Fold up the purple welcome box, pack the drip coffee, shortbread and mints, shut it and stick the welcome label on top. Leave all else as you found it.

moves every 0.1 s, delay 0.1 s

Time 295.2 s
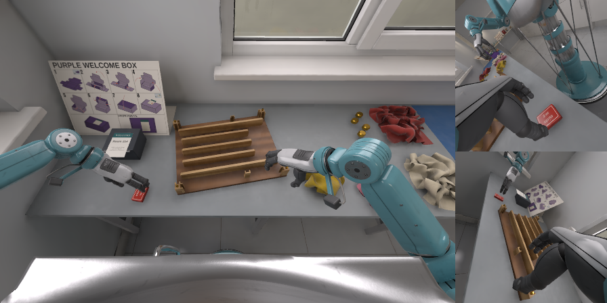C557 R539620308495600504424493564070t515504624i521589625m504589625e603598239 L420643309501600500402501518064t515493624i521413626m504414625e375568255 E500556

L501501500
L500509500
L501520499500499500500
L501525499
L501525499500499501500
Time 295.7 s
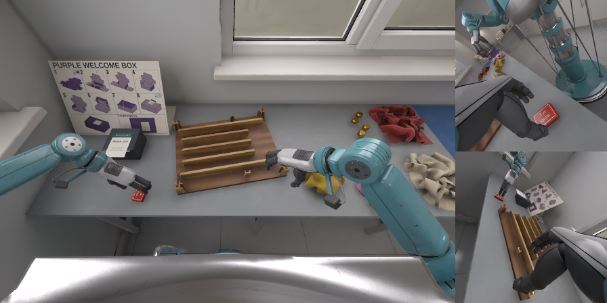C557 R539620308495600504424493564070t515504624i521589625m504589625e603598239 L420648309501600500401501517064t515493624i521413626m504414625e377570256 E500556

L500523500
L500519500
L500511500
hold
hold
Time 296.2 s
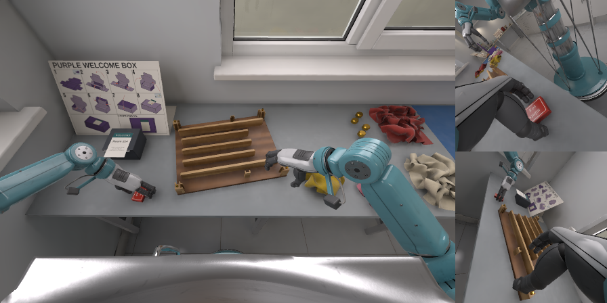C557 R539620308494600504424493564070t515504624i521589625m504589625e603598239 L420658309500600500401500516064t515493624i521413626m504414625e380575257 E500556

hold
hold
hold
L499500500
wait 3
Lt500495500i500504500m500505500
hold
Lt500495500i500504500m500505500
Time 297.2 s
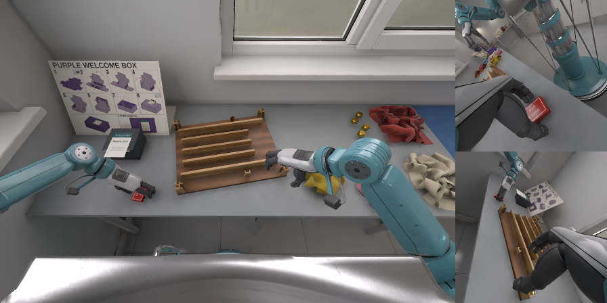C557 R539620308494600504424493564070t515504624i521589625m504589625e603598239 L420658309500600500401500516060t515491624i521415626m504416626e380575257 E500556

Lt500496500i500504500m500505500
Lt500496500i500505500m500505500
Lt500496500m500505500
Lt500496500i500505500m500506500
Lt500496500i500505500m500505500
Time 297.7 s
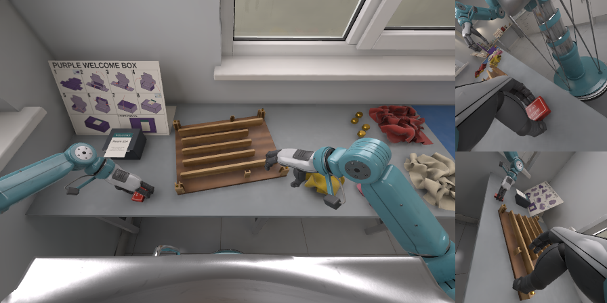C557 R539620308494600504424493564070t515504624i521589625m504589625e603598239 L420658309500600500401500516048t515485624i521421626m504423626e380575257 E500556

Lt500496500i500506500m500506500
Lt500496500i500506500m500506500
Lt500496500i500506500m500506500
Lt500501500i500506500m500500499
Lt500499499i500502499m500502499
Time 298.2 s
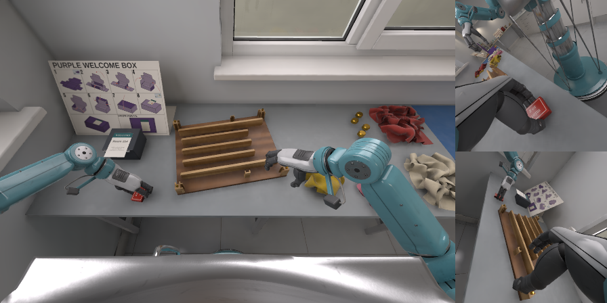C557 R539620308494600504424493564070t515504624i521589625m504589625e603598239 L420658309500600500401500516037t515482625i521429626m504430626e380575257 E500556

Lt500492499i500504499m500503499
Lt501484497i500506498m501506499
Lt501481497i500509498
L500495500i500510498m500506498
L500484500m500507498
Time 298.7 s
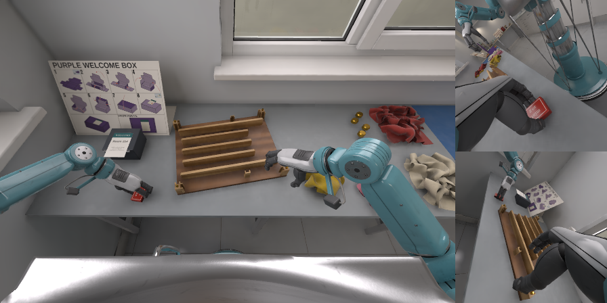C557 R539620308495600504424493564070t515504624i521589625m504589625e603598239 L420658309500600500401500516035t515480624i521430625m504430626e380575257 E500556

L500472500
L502462500
L507456500500498499500
L514455500500495499500
L523459500500489499500e489480495
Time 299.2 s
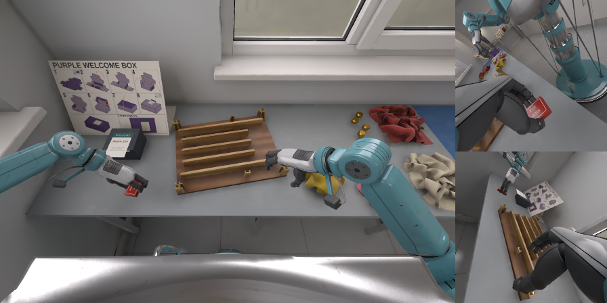C557 R539620308494600504424493564070t515504624i521589625m504589625e603598239 L422642309500600500401500515035t515480624i522431626m504430626e375568254 E500556

L531467501500479498500e490481493
L536476501500471497500e493487492
L540481500500468497500
L543484500501469497500
L546486500501471497500
